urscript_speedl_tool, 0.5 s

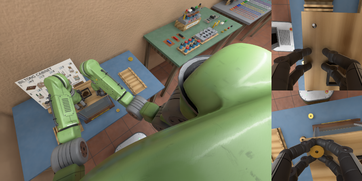R -224 662 346, 0 100 0, -88 0 -47, 0, tips 19 -8 146, 18 7 145, -18 8 145, -18 -7 145. L -358 661 261, 0 100 1, -58 -1 82, 21, tips 18 18 146, 18 -18 146, -18 -18 147, -18 18 147. Base. Camera 1675, 0 88 48, 100 0 0

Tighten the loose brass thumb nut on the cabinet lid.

speedl(in_tool([-0.001, 0.000, -0.005, 0.00, -0.01, 1.39]), a=5) # right
rq_move(250) # right
set_thumb([0.000, -0.017, 0.004]) # right
set_index([0.000, 0.019, 0.005]) # right
set_middle([0.000, 0.019, 0.004]) # right
set_ring([0.000, -0.017, 0.006]) # right
speedl(in_tool([-0.001, 0.001, 0.000, 0.00, 0.00, 0.00]), a=5) # left
rq_move(198) # left
set_thumb([0.000, 0.000, 0.000]) # left
set_index([0.000, 0.002, 0.000]) # left
set_middle([0.000, 0.000, 0.000]) # left
set_ring([0.000, 0.000, 0.000]) # left
set_base([0.000, 0.000, 0.000])
